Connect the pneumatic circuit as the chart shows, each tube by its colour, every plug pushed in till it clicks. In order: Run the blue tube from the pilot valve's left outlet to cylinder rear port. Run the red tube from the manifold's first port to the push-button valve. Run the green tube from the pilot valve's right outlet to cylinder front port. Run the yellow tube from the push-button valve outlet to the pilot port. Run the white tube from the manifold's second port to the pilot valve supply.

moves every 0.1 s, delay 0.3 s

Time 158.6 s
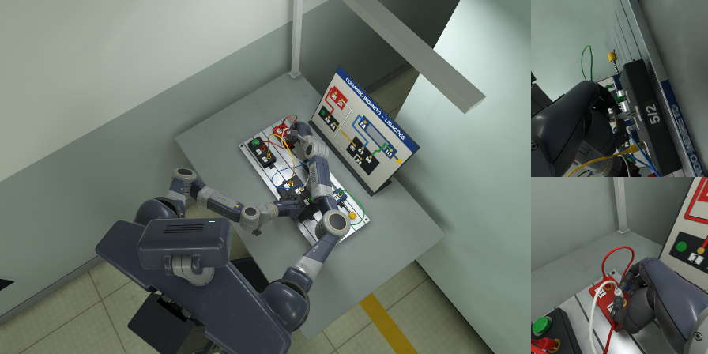C567 R509823433437574526537499593002t517534607i518557608m506545563r490543556l478542551e539773319 L515821363533548581408500538002t518466606i519443608m507455563r490457556l478458551e408801371

Rt501513494i502488493 Lt502488494i502511494
Rt502519489i503482488r500500501 L499502500t503482490i503517489r500500501
R500502499t503522487i503480486 L499502500t503480488i504519487
R501502499t503522486 L499503500t504479488
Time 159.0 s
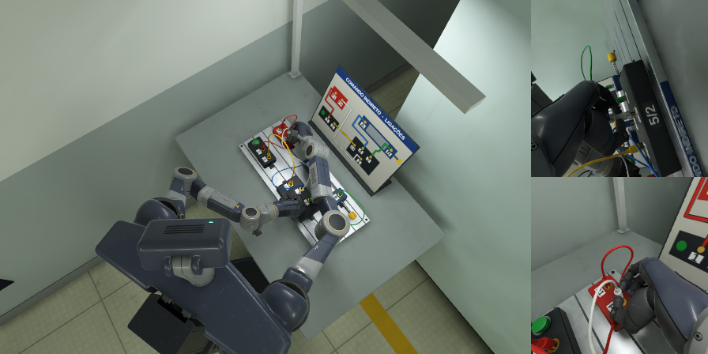C567 R509823433437574526537499593002t518534606i519557608m506545563r490543556l478542551e539774319 L515821362533548581408500538001t518465606i519443608m507455563r490457556l478458551e408801371

R502504498 Lr500500499
R502506497r500500499 L500506500i505520486
R501509497 L500507500
R500510496 L499509500
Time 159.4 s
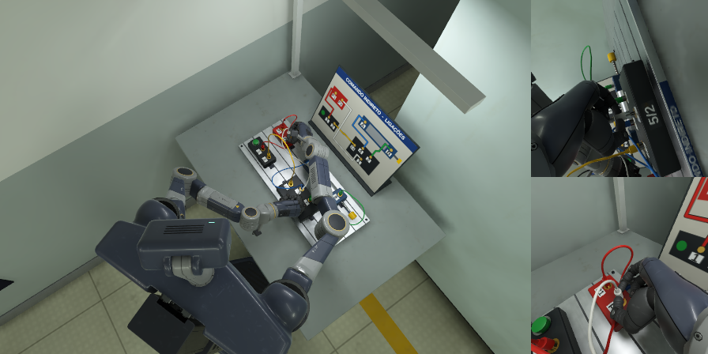C567 R509823433437574526537499593002t517534607i519557608m506545563r490543556l478542551e539774319 L515822363534548581408500538001t518465606i519443608m507455563r490457557l478458551e408801371

R499512496 L499511501500500501500
R499513497 L499512501
R499513498 L500512501
R498513498 L499511500
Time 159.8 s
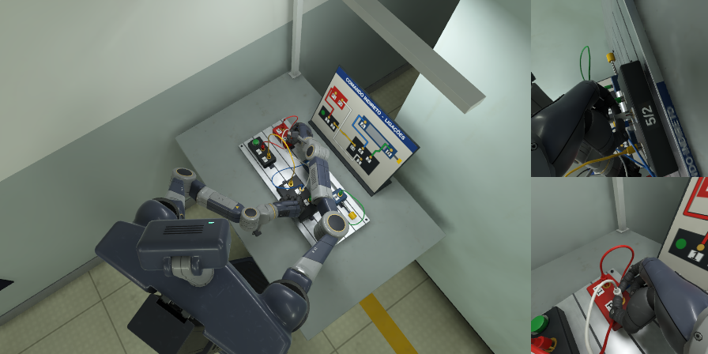C567 R509825433437573526538499593002t519534607i518557608m506545563r490543556l478542551e539775318 L515823363534548581408500538001t517465606i518443608m507455563r490457556l478458551e407801371

R497513498 L499511500t504480487r500499500
R498508498 L500508500
R498502499 L500503500
R498501499 L500502500
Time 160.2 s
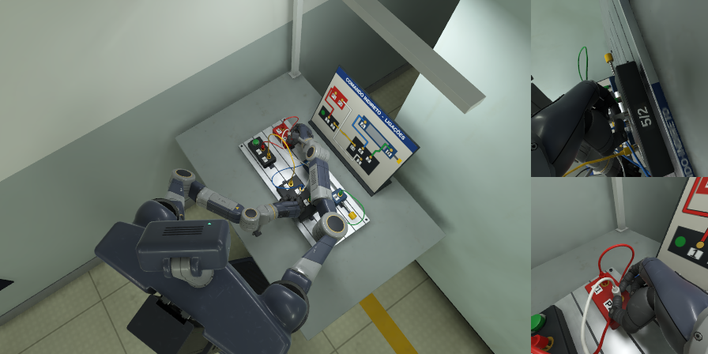C567 R510826433437573527538498593002t520534606i518557608m506545563r490543556l478542551e538776318 L515824363534547581408500538000t516464606i518443608m507455563r490457556l478458551e406801370

hold
hold
R498500499t500521487i504481487 L500501500t503488494i503513493
R499500499t499511494i502492493m500499504r500498502l500499501 L500500500t500498499i500503499
